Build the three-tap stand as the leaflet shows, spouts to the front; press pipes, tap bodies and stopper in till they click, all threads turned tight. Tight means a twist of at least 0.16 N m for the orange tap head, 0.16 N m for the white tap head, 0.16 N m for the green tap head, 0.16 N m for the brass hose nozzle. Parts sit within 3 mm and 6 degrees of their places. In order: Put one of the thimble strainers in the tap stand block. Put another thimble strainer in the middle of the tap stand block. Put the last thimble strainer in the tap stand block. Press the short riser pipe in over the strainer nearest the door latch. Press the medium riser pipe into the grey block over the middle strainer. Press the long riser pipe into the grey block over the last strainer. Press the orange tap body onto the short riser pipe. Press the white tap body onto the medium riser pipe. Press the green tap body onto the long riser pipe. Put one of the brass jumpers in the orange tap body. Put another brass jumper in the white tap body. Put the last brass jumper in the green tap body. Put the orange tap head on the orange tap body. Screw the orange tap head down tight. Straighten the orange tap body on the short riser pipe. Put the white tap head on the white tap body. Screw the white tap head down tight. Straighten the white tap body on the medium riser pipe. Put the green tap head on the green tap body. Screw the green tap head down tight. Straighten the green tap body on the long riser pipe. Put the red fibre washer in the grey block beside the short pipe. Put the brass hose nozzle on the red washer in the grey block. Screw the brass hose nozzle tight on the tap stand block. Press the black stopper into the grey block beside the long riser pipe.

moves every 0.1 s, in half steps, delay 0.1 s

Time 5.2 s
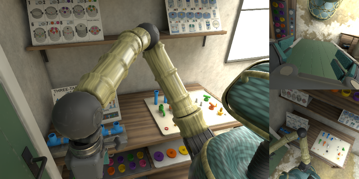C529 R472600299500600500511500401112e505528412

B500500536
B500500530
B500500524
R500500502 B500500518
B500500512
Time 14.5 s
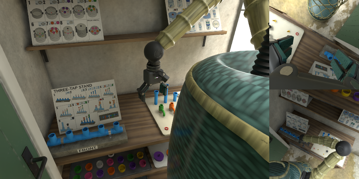C529 R519601410500600500410500457112e613470432

Re478474508
R500498500e480478506
Re484480506
Re484482506
Re486484504
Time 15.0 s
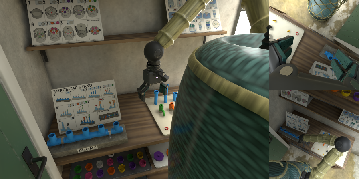C529 R519600411500600500410500457112e607463434

Re488486504
hold
Re492490502
hold
R498496498
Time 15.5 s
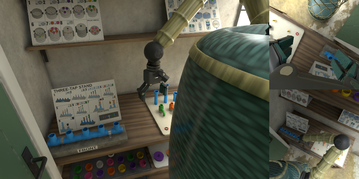C529 R520601410500600500410500457112e604461435

hold
R500498500
hold
hold
hold
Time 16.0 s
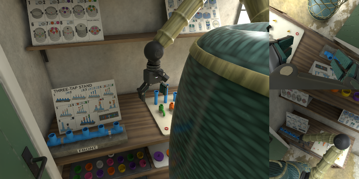C529 R519600410500600500410500457112e604460435

Re504508514
Re518530534
Re528548544
Re532556546
Re532558546
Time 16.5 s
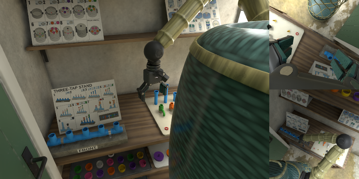C529 R519600410500600500410500457112e607466441

Re530562544
Re528564542
R500500500e526564540
Re524564538
Re522566536
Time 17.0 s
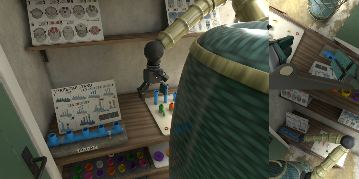C529 R519600410500600500410500457112e615482453

Re520568534
R500500500e518568530
Re516570528
Re514570526
Re508550518
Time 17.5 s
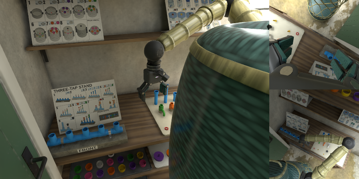C529 R519600410500600500410500457112e621504464

hold
hold
R512498516500502500500
R526496536e548508494
R539504556500502500500e570520495
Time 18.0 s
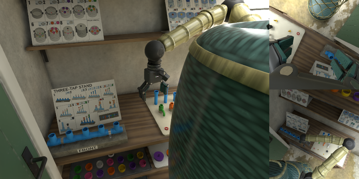C529 R521600413500600500409500458112e623507464

R551518570500504500500e584528493
R555526579e588532489
R553530581502504500500e584534487
R555530581e580532483
R555530581502504500460e576532481
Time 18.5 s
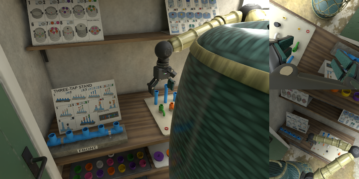C529 R535606433500600500408500461112e645515462

R555530581500504500460e570530479
R555530583500504498460e564532481
R555528583502504498460e562526479
R555530581502504500464e552528478
R555530581502504500500e550526478
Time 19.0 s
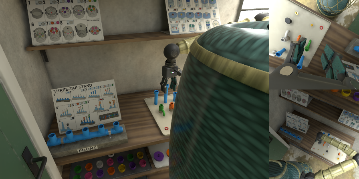C529 R550614455500600499407500464044e665523456

R553528581502504500500e542524480
R551528576502504500500e534524482
R547526568
R536520552502502498500
R524512536
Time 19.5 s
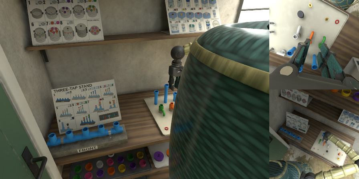C529 R565622477500600500406500467032e678530451

R512506518
hold
hold
hold
hold
hold
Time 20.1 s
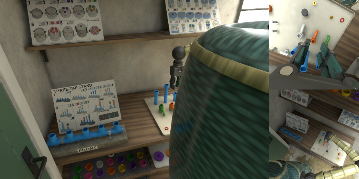C529 R567623479501600500406501467032e678531450

R498498498
hold
hold
R498498500
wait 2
R496500498 B500500498
R490500498 B500500494
R490500500 B500500491
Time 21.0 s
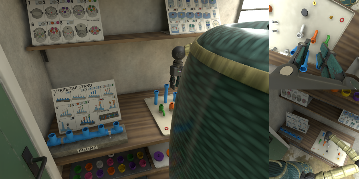C529 R567623479501600500405501467032e678530450

R492498500 B500500491
R494498498500498502500 B500500493
R490500500
R486500500500498500500
R484500500
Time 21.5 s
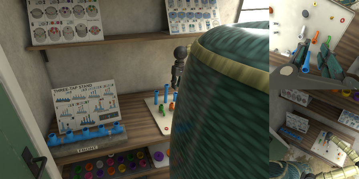C529 R568623479500600500405500468032e679530449

R488498500500498500500
hold
hold
R500500498
hold
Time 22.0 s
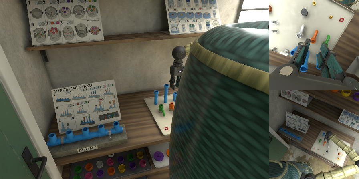C529 R567623479500600500405500468032e678529450

hold
hold
R512508516
R526520538500502500500
R539532558
R549538570500504500500e514522494
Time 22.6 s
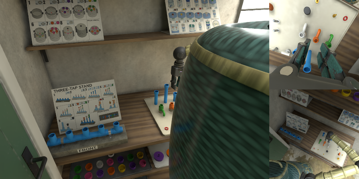C529 R570626485500600500405500468032e679530449

R553542577e516528494
R555542581502504500500
R555542581
R553542579502504500500
R553542581e498522504
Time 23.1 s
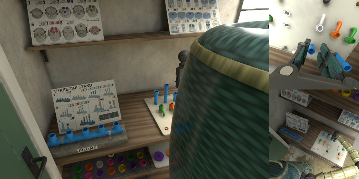C529 R587639509500600500404499472032e682537448

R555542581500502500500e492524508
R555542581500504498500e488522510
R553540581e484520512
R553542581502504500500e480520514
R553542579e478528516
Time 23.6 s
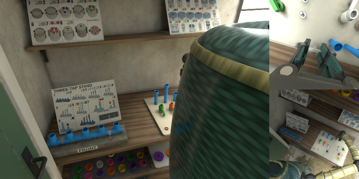C529 R600650529500600499403500474032e679542451

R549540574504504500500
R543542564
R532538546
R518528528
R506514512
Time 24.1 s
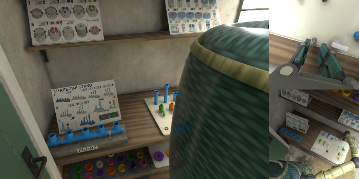C529 R612661546500600499403499477032e672549455

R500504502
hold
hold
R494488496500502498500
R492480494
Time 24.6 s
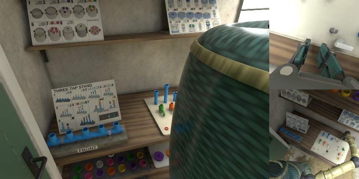C529 R613662547500600500403500477032e671550456

R492492494
R496510496
R496512498
R498504500
Re504508500
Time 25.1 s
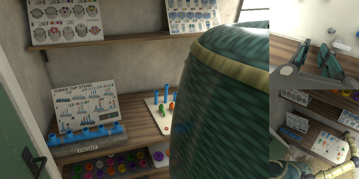C529 R611662546501600500403501477032e670549456

hold
hold
R496492494500520500500
R496484486500542500500
R496484480500554500500
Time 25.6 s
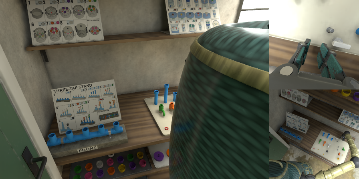C529 R611661545500600500401500488032e671549456

R496488478500560500500e514492492
R496494478500562500500e514496492
R496498480498560500500e512496492
R496496480500560502500
R494498480500560500500
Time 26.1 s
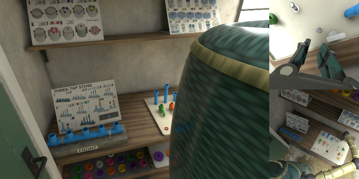C529 R610659539500600500412500548032e675546453

R494498478500560500500
R494498480500560500500
R498498480500560500500e508498496
R496498480498560500500e512502492
R496500480498562500500
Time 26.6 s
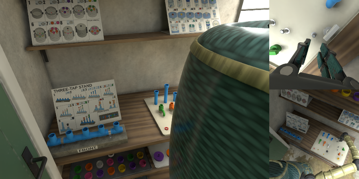C529 R609659534500600500452500588032e677544452

R494502478500562500500
R494502478500560500500
R496504480500558500500e508498494
R498510482500552500500e504504498
R498512486500542500500e504506498
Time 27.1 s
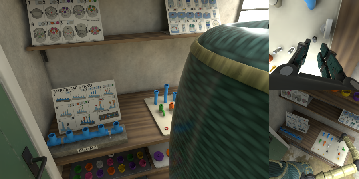C529 R609661528500600500506500600032e679543451

R496506492500524500500e500500500
hold
hold
hold
R500516500
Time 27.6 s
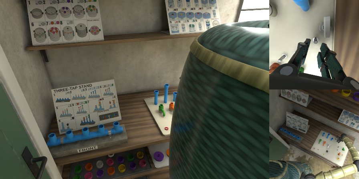C529 R608662527500600500516500599032e679543451

R500532502
R500536500
R500530500
R500516500
hold
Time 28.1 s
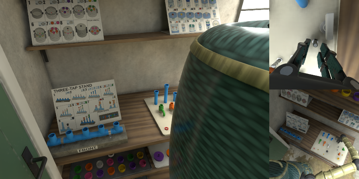C529 R608669528500600500516500599032e676546453

hold
R498498498500500500468
hold
hold
hold
hold
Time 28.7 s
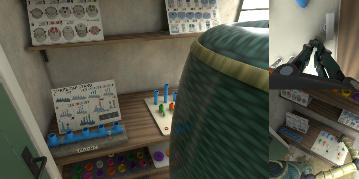C529 R608669528500600500516500599012e676546453

hold
R496474496e512496492
R490448490500496500500
R476428474500492500500
R456420458500488500500
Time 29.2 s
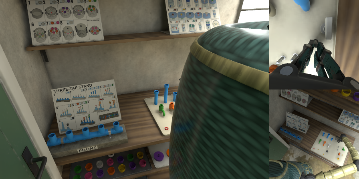C529 R606660525500600500513500599012e680542450

R441424445500482500500e510466490
R433436439498478500500e502476496
R425458435498478500500e488482506
R417474433498476500500e476484514
R409486435498474500500e464488522
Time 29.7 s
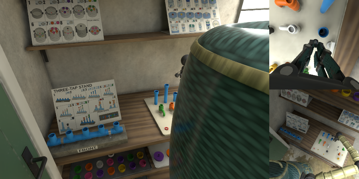C529 R588645509500600500494500600012e679535450

R403492437500474500500e452488528
R403494441500474500500e442488531
R403494443500474500500e440492531
R401494445498474500500e436492531
R400496447498474502500e430492531
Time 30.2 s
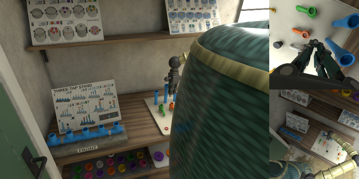C529 R564644494501600500472500596012e667532456

R400494449500474502500e426490529
R400492449500474500500e420494529
R398494449500474500500e418496527
R398494451500474502500e412496525
R398494451500474502500e412496521
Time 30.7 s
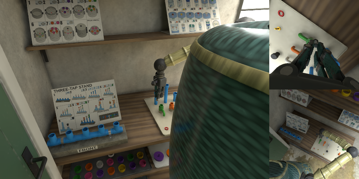C529 R534642479500600500447500585012e641530466

R400494453500474500500e410500519
R400494451500474500500e408500515
R398494451500474502500e406498511
R398494451500474502500e404500507
R398492451500474502500e408506505
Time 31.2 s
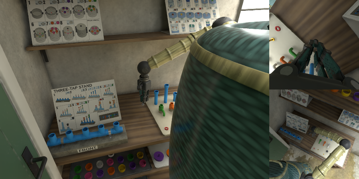C529 R509641467500600500429500571012e620530469

R400494451500474500500e406506501
R400496453500474500500e402506497
R400496451500474500500e404506493
R400494449500474502500e406508489
R400494449500474502500e406510485
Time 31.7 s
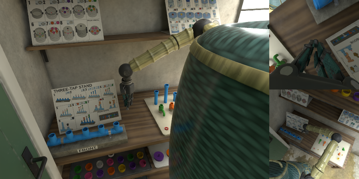C529 R479640452500600500413501549012e587531468

R402494449500474502500e406508481
R402492447500474502500e404510477
R402494447500474500500e406512473
R402496447500474500500e406516469
R402494447502474502500e410520467
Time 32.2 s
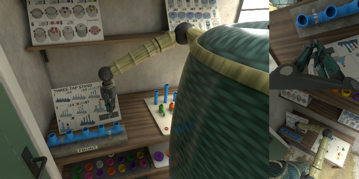C529 R455638439501600499404501528012e566534463

R403494445502474502500e414516463
R403494445500474502500e410516457
R403496445500474502500e410520453
R402494447500474502500e412520449
R404494447500474502500e415520445
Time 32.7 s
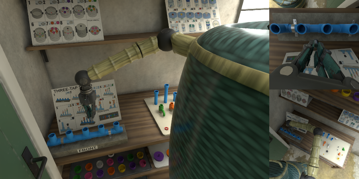C529 R425637423501600499400501501012e537540449

R404496447502474502500e415520439
R408498449502474502500e419524437
R416502453502478502500e429526439
R438510465500484502500
R460514478500488502500
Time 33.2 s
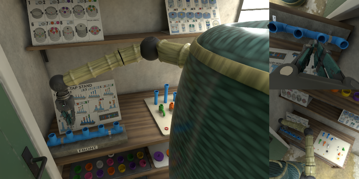C529 R402637410501600499402501480012e516547433

R482510492
hold
hold
hold
hold
